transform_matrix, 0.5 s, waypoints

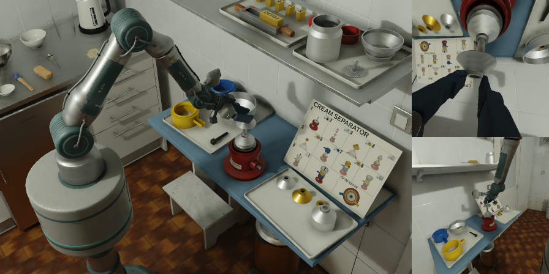R 690 -32 289, 79 -5 -61, 14 98 11, 29. Base. Camera -69 -1250 1449, 32 67 -67, 89 -46 -4
matrix: -0.597 0.143 0.790 0.690 0.175 0.983 -0.046 -0.032 -0.783 0.111 -0.612 0.289; gripper: 0.029
base: 0.000 0.000 0.000

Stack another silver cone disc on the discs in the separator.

matrix: -0.597 0.139 0.790 0.689 0.175 0.984 -0.041 -0.027 -0.783 0.114 -0.611 0.288; gripper: 0.021
